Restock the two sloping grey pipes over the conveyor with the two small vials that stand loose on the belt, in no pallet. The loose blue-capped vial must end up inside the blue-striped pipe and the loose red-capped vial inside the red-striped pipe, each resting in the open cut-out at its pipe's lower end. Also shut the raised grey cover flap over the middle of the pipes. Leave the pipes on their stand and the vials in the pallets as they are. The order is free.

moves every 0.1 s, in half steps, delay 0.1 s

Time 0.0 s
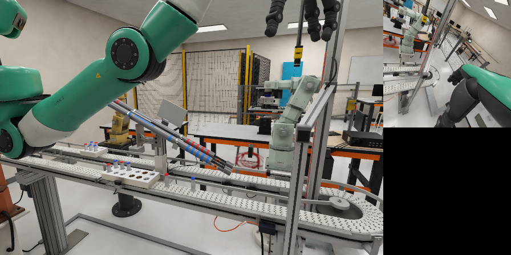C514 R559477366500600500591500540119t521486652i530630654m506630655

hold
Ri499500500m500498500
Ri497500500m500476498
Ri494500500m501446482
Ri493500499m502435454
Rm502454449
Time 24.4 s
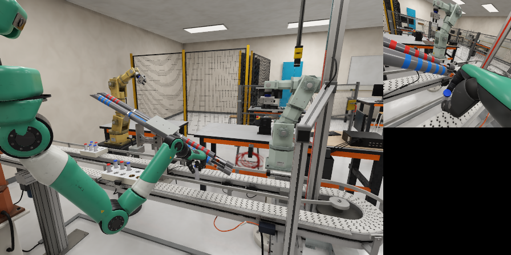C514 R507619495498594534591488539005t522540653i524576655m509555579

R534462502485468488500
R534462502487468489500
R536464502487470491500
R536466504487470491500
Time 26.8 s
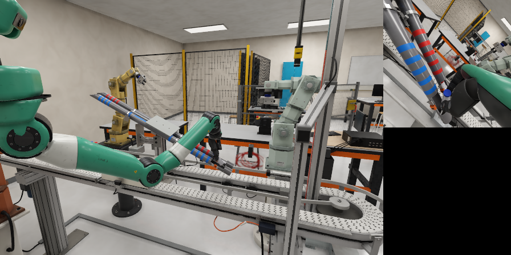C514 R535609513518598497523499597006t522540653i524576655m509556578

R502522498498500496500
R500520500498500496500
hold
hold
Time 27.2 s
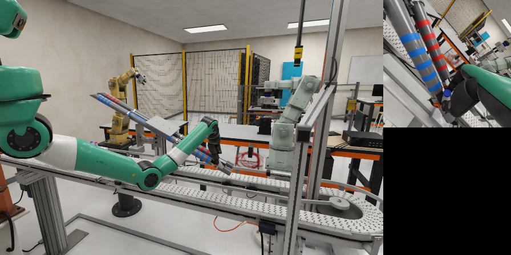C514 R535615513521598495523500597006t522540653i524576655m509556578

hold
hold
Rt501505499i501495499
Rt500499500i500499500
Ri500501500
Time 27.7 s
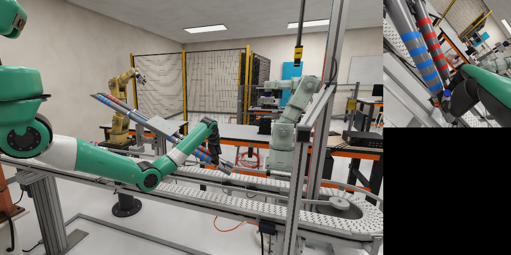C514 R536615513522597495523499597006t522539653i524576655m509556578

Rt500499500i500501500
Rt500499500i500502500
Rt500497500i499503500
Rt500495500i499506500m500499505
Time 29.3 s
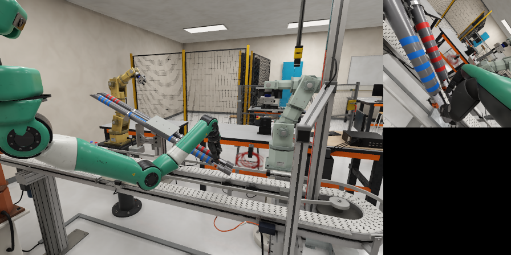C514 R535610512522597495523499597023t521527653i522589654m509554592

R489428469
R483426452
R480432444
R478440445498500502500
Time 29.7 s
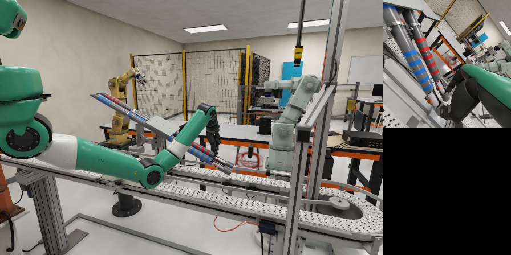C514 R532594504523597496523499597026t521526653i522590654m509554593

R481452452
R486460462
R491474475
hold
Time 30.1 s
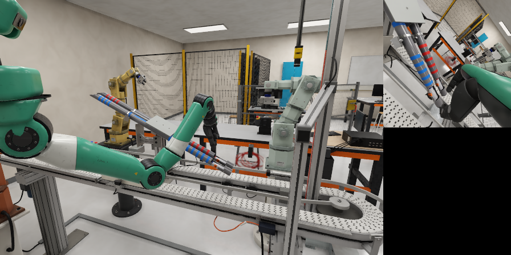C514 R529584495523597495523499597026t521526653i522590654m509554593

R498498498
R500500500
hold
hold
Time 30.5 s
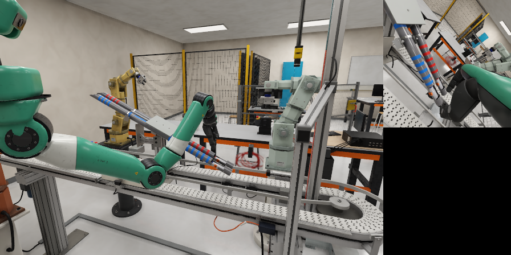C514 R528584494522597495523500597026t521526653i522590654m509554593

hold
hold
hold
hold
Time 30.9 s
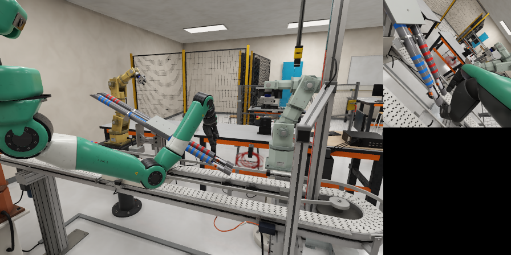C514 R528584494522597495523500597026t521526653i522590654m509554593

hold
hold
hold
hold
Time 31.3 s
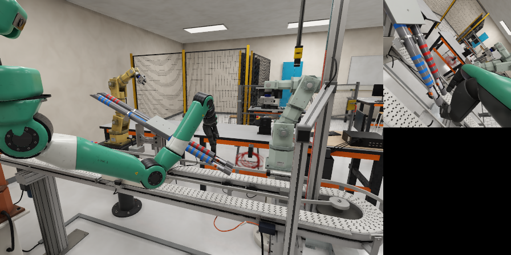C514 R528584494522597495523500597026t521526653i522590654m509554593

done
